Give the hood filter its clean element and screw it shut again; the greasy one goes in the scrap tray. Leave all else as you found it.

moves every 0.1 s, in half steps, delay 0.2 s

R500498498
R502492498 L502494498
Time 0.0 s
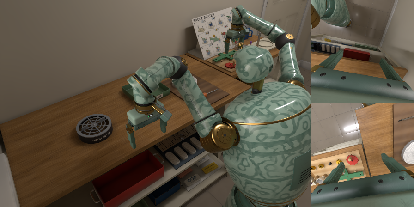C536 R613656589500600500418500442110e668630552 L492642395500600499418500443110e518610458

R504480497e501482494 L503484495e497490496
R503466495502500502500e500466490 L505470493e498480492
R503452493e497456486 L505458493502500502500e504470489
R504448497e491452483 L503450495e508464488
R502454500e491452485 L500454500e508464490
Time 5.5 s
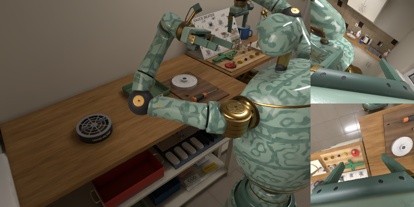C536 R613624589500600500418500442110e660595541 L557576435579504439448452430110e487619420

L558466684375476508500
L554458691375476496500e523468544
L543462687381476487500e524466540
L532476683386478481500e523470534
L520496684388478479500e525468532
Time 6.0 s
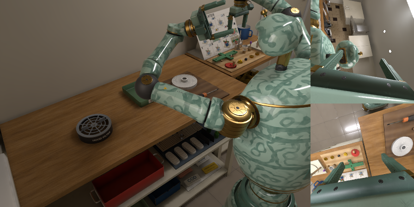C536 R613624589500600500418500442110e661595541 L571568485589458479459409508110e493612434

L511518681390478479500
L502542675388476477500
L490564665387476475500
L478578649390476471500
L473586623394476468500
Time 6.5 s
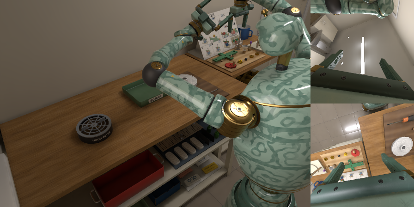C536 R613624589500600500418500442110e661595541 L573576533576455546437464569110e499606442

L475582591399478465500
L478576563405480462500e512496510
Re500500498 L483568538413484462500e504504509
L491558516421488460500e503508507
L498552498425490462500e501504506
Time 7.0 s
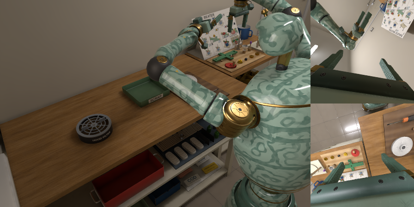C536 R613624589500600500418500442110e661595541 L566596555556491582426540555110e502603445

L505544483430492465500e501502504
L510542469433494468500e498506502
L513538461437498472500e499508504
L515532454440500475500e499510504
L516526448445502480500e499510504
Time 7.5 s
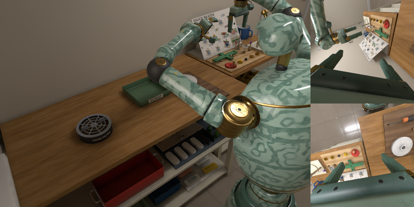C536 R613624589500600500418500442110e661595541 L567610552553530579446584505110e502605446

L514522444450502485500e499510504
L508518447455504490500e499512504
L503514451462504495500e498508502
L497512454467506500500e498508500
L492510459474506505500e498510502
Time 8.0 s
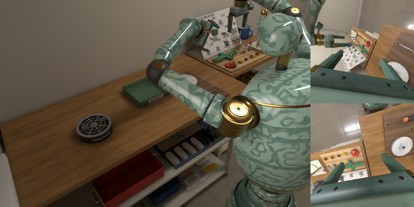C536 R613624589500600500418500442110e661595541 L569616538560554558459584465110e501608446

L487508466479504508500e501506504
L482508471483504509500e501508506
L481506475487504509500e501508506
L478508480490504510500e498510500
L476506482492504510500e501504504
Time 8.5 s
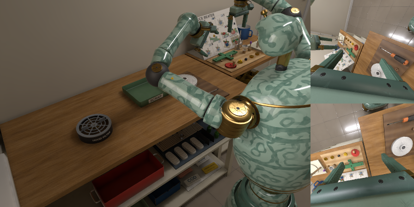C536 R613624589500600500418500442110e661595541 L565619528559569542453572449110e501611447

L479504486494504509500e501506504
L482502489496502509500e500504502
L484502491498502509500e500502502
L486502492497502507500e500502502
L489502494497500505500e500502502
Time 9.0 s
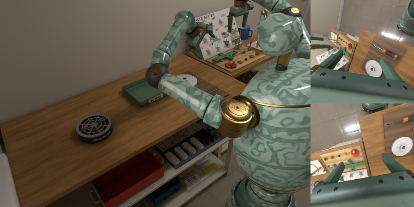C536 R613624589500600500418500442110e661595541 L560621525554576537446565447110e501612447

L493500495499500504500e500502500
hold
hold
hold
L500500500
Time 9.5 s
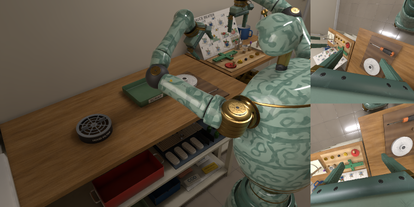C536 R613624589500600500418500442110e661595541 L558621524552578536443562446110e501613447

B501503501
B503510503
B507519505
R493498497500500500500 B510529508
B512538511
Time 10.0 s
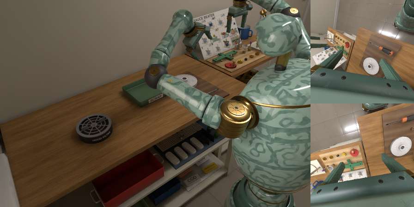C536 R610624588500600500419500442110e658595540 L555621523551578536443562446110e499613446

R497498496 B515545513
B517550515
B518555516
B519559517
B519559517
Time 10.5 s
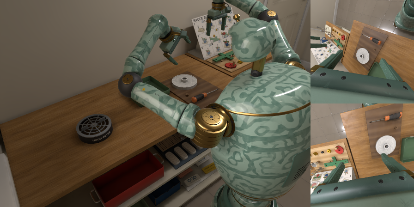C536 R577624580500600500421500438110e631595535 L526621512549578538446562443110e476613434

B519559517
B518557517
B517553516
B516547514
B514541511
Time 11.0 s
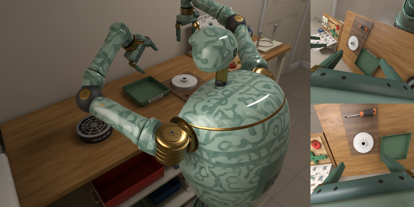C536 R535624566500600500426500433110e592595525 L488621495547578541450562440110e443613414

B511532509
B508524507
B504514504
hold
hold
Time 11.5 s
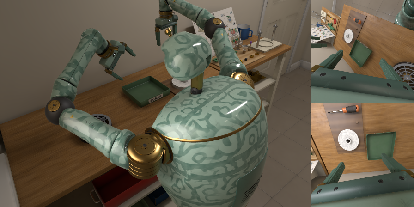C536 R511624557500600500428500431110e567595517 L466621484546578543452562438110e423613401

hold
hold
hold
hold
hold
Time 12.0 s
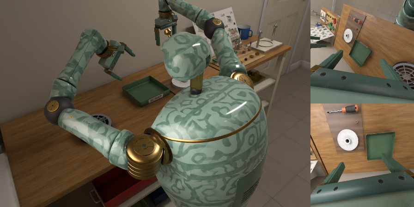C536 R511624557500600500428500430110e565595517 L466621484545578543452562438110e422613400

hold
hold
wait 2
R498500498500496502500
R493504497499488504500
R489508496497482507500
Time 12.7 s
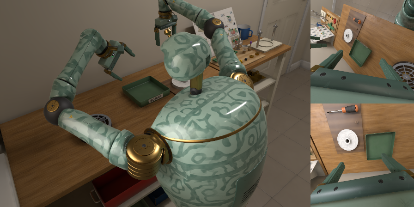C536 R511624557500600500428500430110e565595517 L466621484545578543452562438110e422613400

R484510493498476509500
R480512492498470511500e505504503
R473514489497464515500e507504503
R467514486498458519500e507508505
R462516483498456523500e508514509
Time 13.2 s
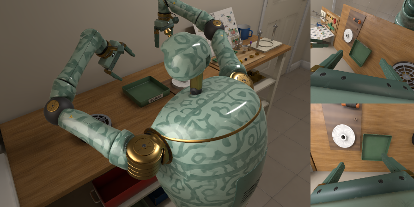C536 R506627556492600497446493416110e566597518 L466621484545578543452562438110e422613400

R455514478498452529500e512514508
R448512474499448535500e512516510
R442506466500446541500e514516509
R439500461499448547500e514520511
R437492457500450551500e514524511
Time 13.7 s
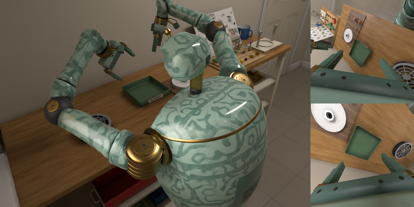C536 R494631550470595487492483402110e569601520 L466621484545578543452562438110e422613400

R434482454501452557500e514526511
R434470452502456565500e520520508
R436456453503464569500e524522508
R439444459502474573500e522526508
R446432466502482575500e524528510
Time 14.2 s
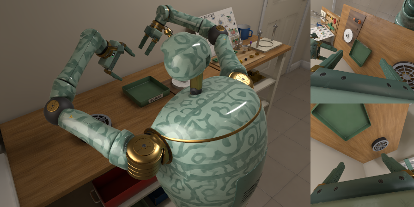C536 R476627538436570467541495409110e573607522 L466621484545578543452562438110e422613400

R457424478500492573500e526528507
R466418494500504571500e526528507
R476420511497516568500e526530507
R487428529495526560500e529528504
R497438545494536552500e527528505
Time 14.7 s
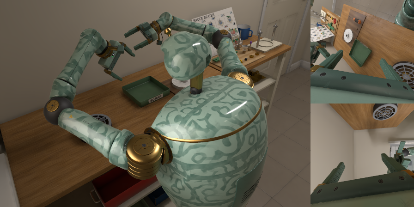C536 R464609532411523461544524414110e578612524 L466621484545578543452562438110e422613400

R508458560492544540500e529526502
R513484575489548527500e527530503
R519506578488550511500e529526501
R525540575485550497500e531528500
R532560569485548485500e530522498
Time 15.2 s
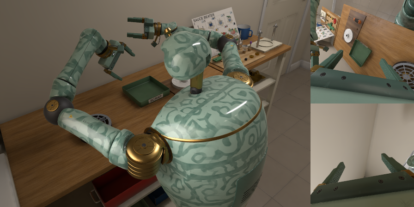C536 R464596546402482495500529404110e585619525 L466621484545578543452562438110e422613400

R535586556484542471500e530518496
R540608537484534458500e528518497
R556622528484530450500e532522496
R582636521487524442500e543524492
R602634513487518435500e554518485
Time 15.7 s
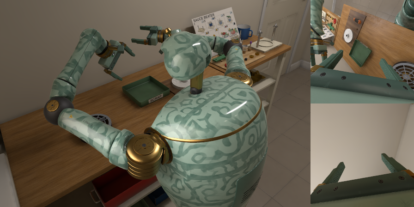C536 R472616563407503536466521409110e593625524 L466621484545578543452562438110e422613400

R616626498489510435500e552514484
R620620480489500433500e557512479
R619608464489492433500e553510477
R619592452488484437500e547506479
R618582444486478440500e543506479
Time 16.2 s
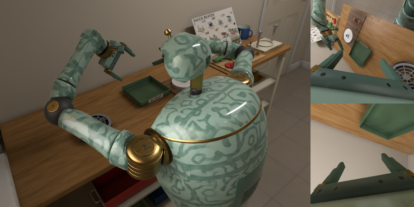C536 R500651563430557544470532410110e608630520 L466621484545578543452562438110e422613400

R613566441487474443500e540502478
R605550441488472449500e535496479
R600538440487470454500e531496480
R593530443486468458500e529498480
R584522449487468464500
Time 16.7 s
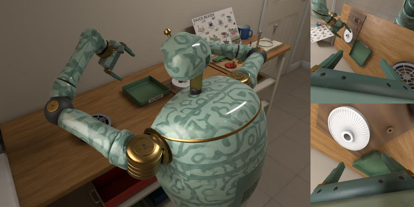C536 R530672548463589525508529405110e620631513 L466621484545578543452562438110e422613400

R573514455488470470500
R565508459489474474500
R556506465490476478500
R546502473492480481500
R535500479493484485500
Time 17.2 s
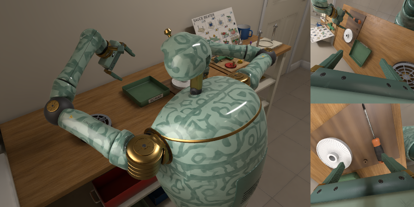C536 R554678533490599506545510411110e628629507 L466621484545578543452562438110e422613400

R526500485494488491500
R517500491497492494500
R509500496
hold
hold
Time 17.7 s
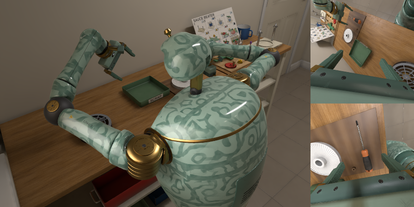C536 R561678529499600500556501417110e630629505 L466621484545578543452562438110e422613400

R500526490498498498460
R500554482498494498460
R501564485500494500463
R502558491
R501546496
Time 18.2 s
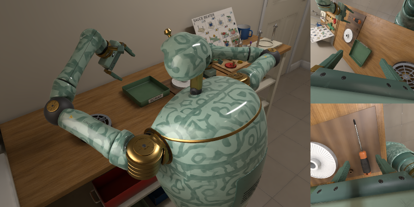C536 R561684527501600499558499419070e630629505 L466621484545578543452562438110e422613400

R502532498
R500516500
hold
hold
hold
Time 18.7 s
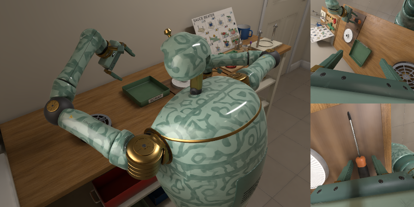C536 R562695526500600499559499419055e630630505 L466621484545578543452562438110e422613400

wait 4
R502498498500500500460
R502498498500500500460
R500498500500500500460
R500500500500500500474
hold
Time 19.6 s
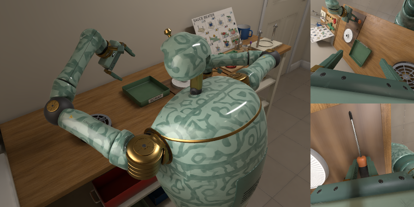C536 R562695526500600499559499419026e631630505 L466621484545578543452562438110e422613400

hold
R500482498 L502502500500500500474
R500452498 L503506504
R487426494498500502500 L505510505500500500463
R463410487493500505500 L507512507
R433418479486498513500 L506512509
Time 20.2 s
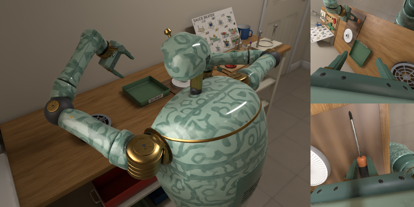C536 R561690526500600500559500419026e631630505 L467622485545578543452562438084e422613400

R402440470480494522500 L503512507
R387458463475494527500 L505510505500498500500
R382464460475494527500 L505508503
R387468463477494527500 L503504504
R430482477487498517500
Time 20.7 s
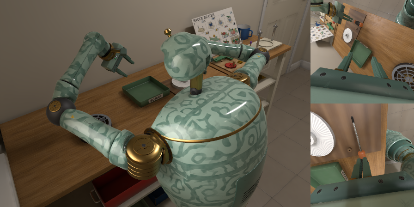C536 R542672520486598485562497421000e620631514 L468625487545578543453562438055e422615402

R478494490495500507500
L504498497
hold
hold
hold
